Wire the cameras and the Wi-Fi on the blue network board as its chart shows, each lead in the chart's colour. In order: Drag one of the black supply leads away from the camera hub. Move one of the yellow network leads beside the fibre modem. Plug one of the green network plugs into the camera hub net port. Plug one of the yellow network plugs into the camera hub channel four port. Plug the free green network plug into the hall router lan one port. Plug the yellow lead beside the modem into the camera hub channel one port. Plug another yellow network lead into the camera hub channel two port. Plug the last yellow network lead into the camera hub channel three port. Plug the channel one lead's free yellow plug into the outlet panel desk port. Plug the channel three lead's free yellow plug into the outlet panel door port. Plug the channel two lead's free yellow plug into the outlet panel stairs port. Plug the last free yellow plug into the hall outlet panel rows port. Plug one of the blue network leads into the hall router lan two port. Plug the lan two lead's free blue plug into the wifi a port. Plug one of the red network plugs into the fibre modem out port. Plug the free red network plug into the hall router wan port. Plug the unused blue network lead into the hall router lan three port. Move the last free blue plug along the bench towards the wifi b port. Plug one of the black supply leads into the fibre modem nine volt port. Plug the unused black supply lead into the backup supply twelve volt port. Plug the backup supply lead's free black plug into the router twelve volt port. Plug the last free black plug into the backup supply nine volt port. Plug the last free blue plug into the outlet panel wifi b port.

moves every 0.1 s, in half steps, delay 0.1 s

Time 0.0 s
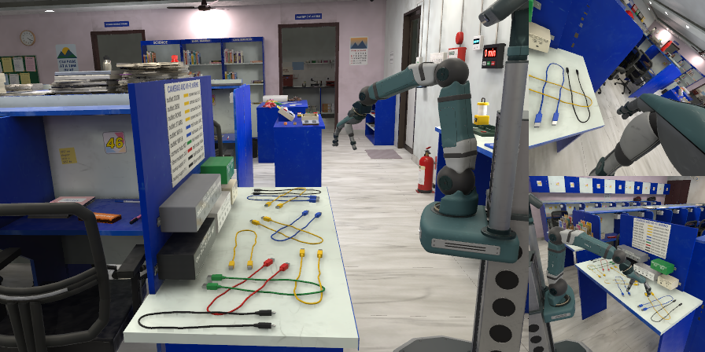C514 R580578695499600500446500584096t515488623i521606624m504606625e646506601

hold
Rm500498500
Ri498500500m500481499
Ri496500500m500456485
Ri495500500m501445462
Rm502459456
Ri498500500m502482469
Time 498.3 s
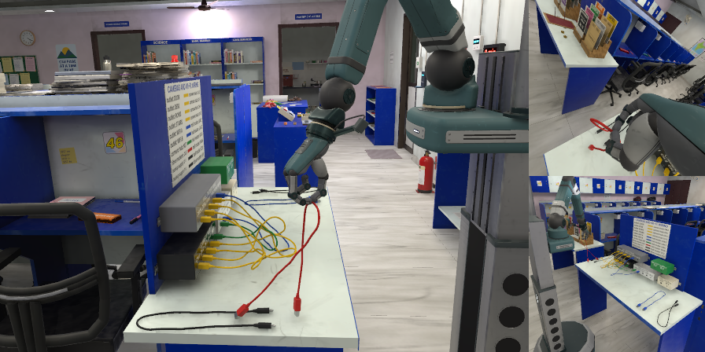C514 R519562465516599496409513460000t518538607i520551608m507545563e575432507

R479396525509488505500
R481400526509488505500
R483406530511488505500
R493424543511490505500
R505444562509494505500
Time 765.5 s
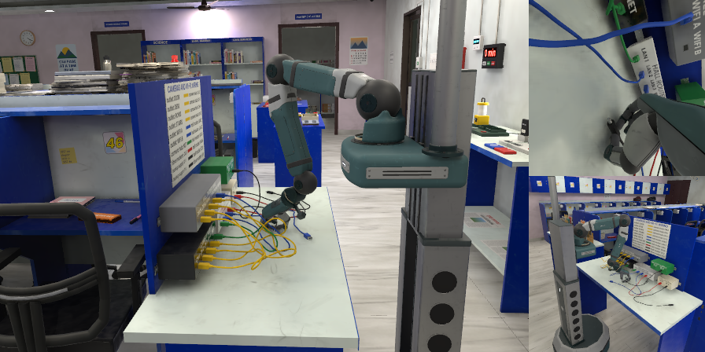C514 R505634605509589544402500520002t517533606i519558607m506543571e512500595

R502502502471536511500
R502502502460552518500
R502502502456564524500
R502502502457572530500
R502502504459574536500
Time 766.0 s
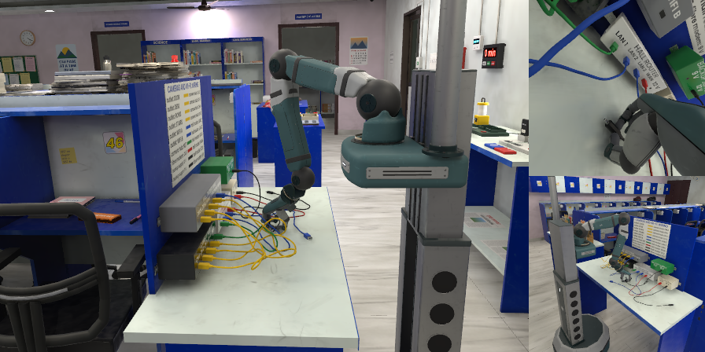C514 R505635603506599511419498558002t518534606i518558608m507543569e516496597

R502502502466572539500
R502502500470570545500
R504504500475568551500
R504504500479562554500
R504504500485554556500
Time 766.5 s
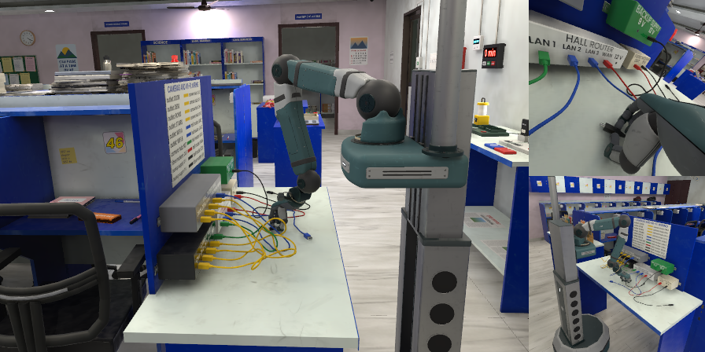C514 R504635603465593490470498595002t518534606i518558608m507543569e517504601

R502504500490540547500
R502504500495524533500
R500504500498512518500
hold
hold
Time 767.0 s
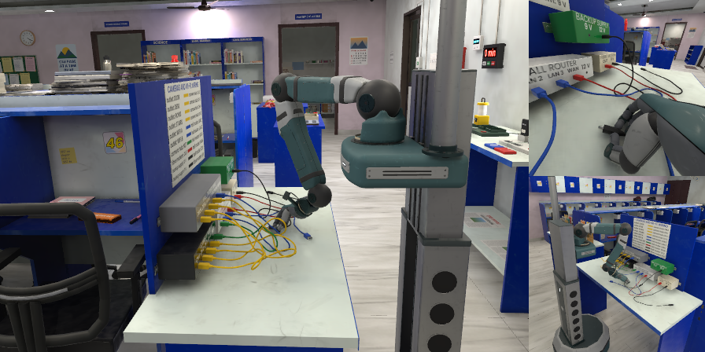C514 R503635603437578497496500600002t518534606i518558608m507543569e516515602

hold
R500500500500500500500
hold
hold
Ri501497499
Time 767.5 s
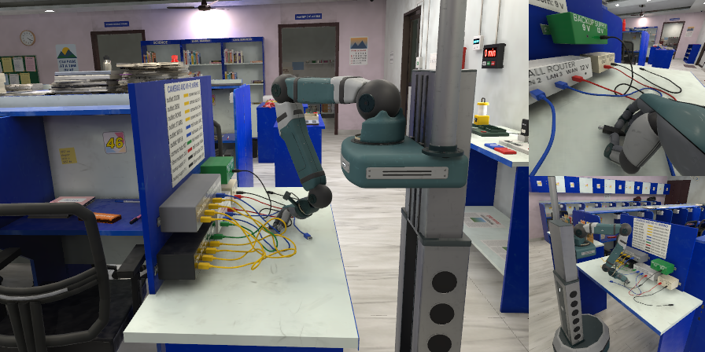C514 R503634603437577498496500600002t518534606i518557608m507543569e516515602

hold
Rt500501500i500499500
Rt500499500i499500500
Rt500497501i499502500
Rt500496501i500503499
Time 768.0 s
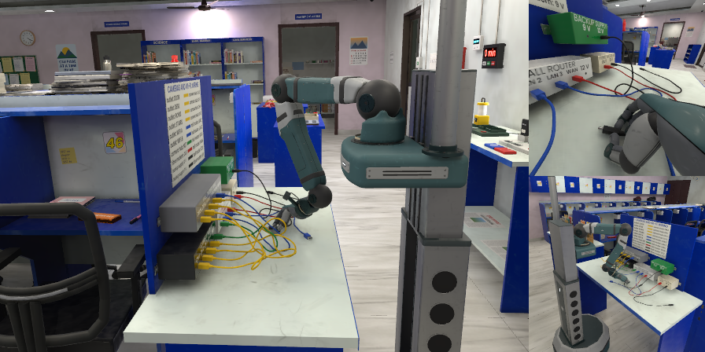C514 R503634603437578498496500600003t518533606i518558608m507543569e516515602

Rt500498500i500503500
Rt500499499
hold
hold
hold
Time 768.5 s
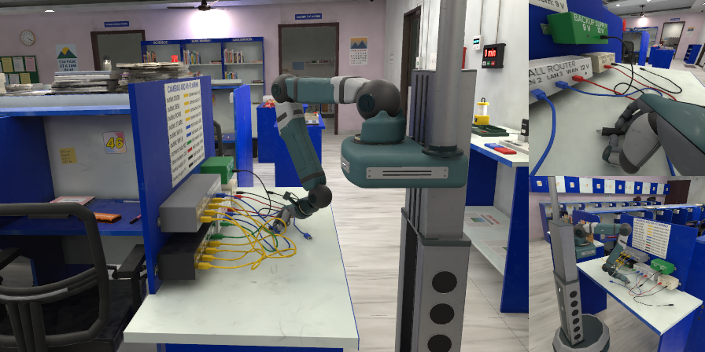C514 R503634603437578498496500600006t518530606i518561608m507543569e516515602

Rt499504500i500495500m500500506
hold
Rt500504500
Rt501503499i501497498m500501501
Rt501507497i501493496m500500497
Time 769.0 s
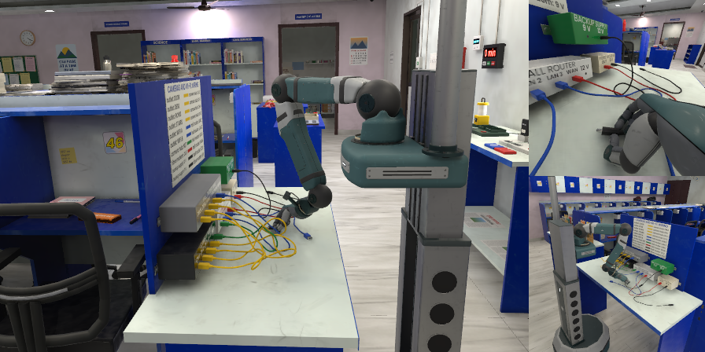C514 R503634603437578498496500600003t517532607i518558608m507543574e516515602

Rt501510495i502490494
R500500500t500507497i501494497m500500497
R500492500t500504498i501497499m500500497
R500480500m500500497
R500462500m500500497
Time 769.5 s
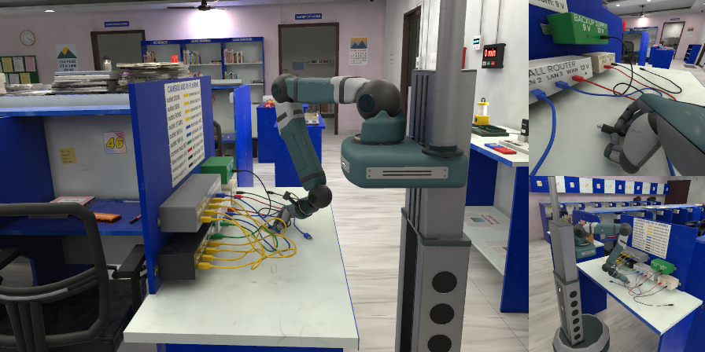C514 R503633603437578498496500600001t518534606i519557607m507543569e516513602

R500452498m500500497
R500456498
R500468500i500496498m500500497
R500484500
hold
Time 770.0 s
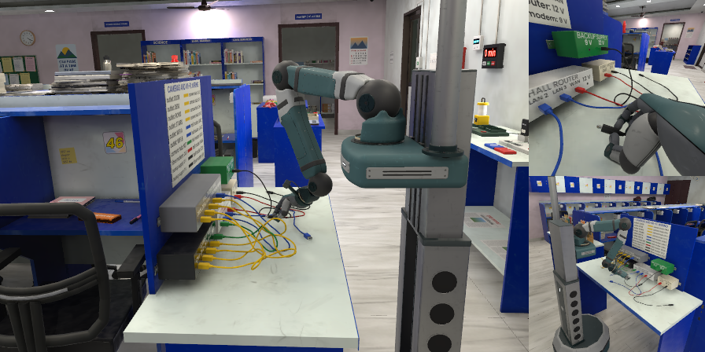C514 R503624603437578497496500600001t518534606i519557608m507543566e517504601

Rm500501499
hold
R500498502500500498500
R509488509496504496500
R522474520491510495500
R542458540485518489500
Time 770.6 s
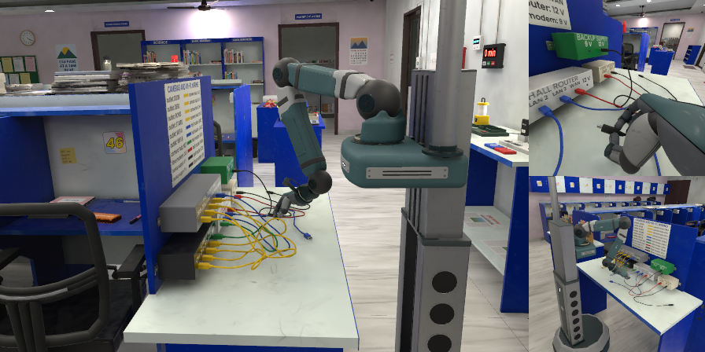C514 R504623603438578497497501600002t518534606i518557608m507544564e518502601

R562448558479526486500
R579454573472534485500m500501499
R590466580470538485500t500505498i501495498
R590486582470538485500t500506497i501494497
R584504576471534487500t500507497i501493496
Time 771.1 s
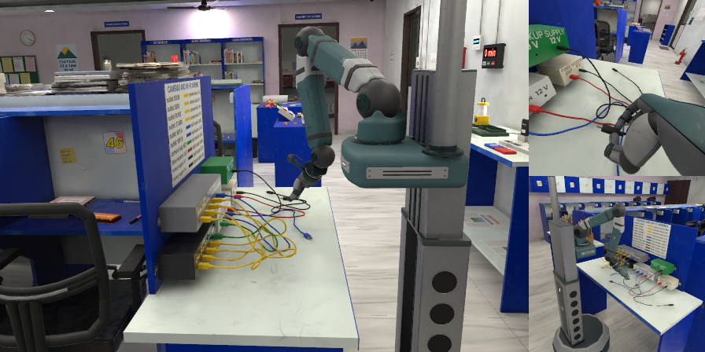C514 R522612620447584496526521594002t518534606i519557608m507545563e543475604

R566516558477524490500t501508496i502492496
R548518540485516493500t501509496
R528512519494508497500i502492496
R513504509t501508496
Rt500505498i500495498
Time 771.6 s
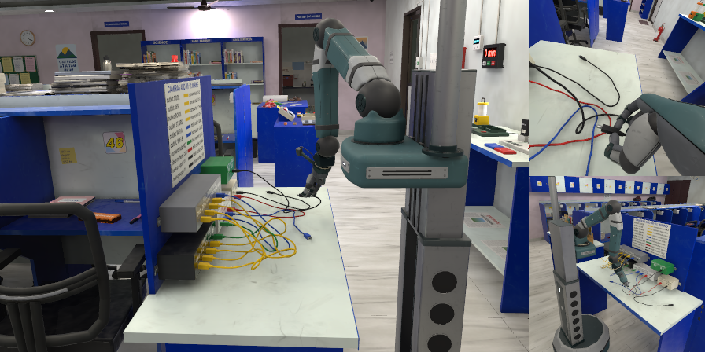C514 R534615630450586491542533585002t518534606i520556607m507545563e551474606

Rt500504498i499496498
hold
hold
hold
B504500500
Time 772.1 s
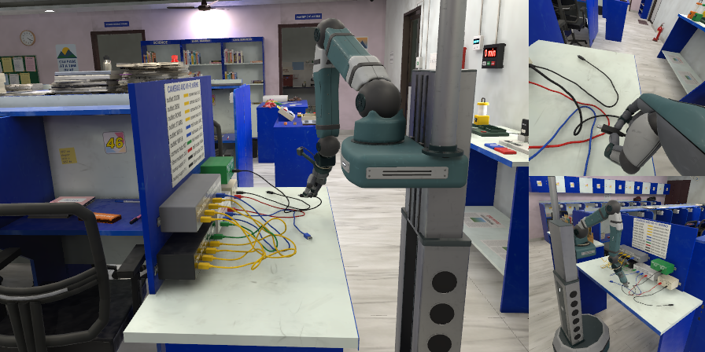C514 R534615631450586492542532585002t518534607i519557608m507545563e551474607

B516500502
B532500503
B546500505
B554500506
B556500507
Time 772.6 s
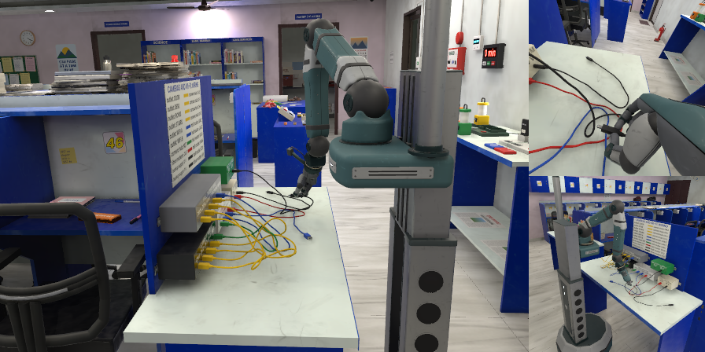C514 R519615631450586491541532585002t518534607i519557608m507545563e534474608

B551500506
B540500505
B524500503
hold
hold
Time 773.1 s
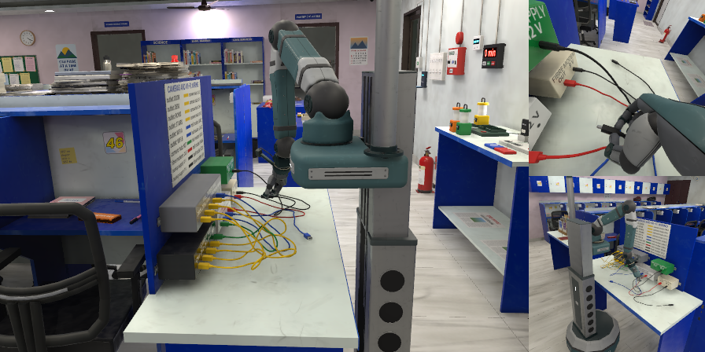C514 R497615632451587490540532586002t518534607i519557608m507545563e515474608

hold
hold
hold
hold
hold
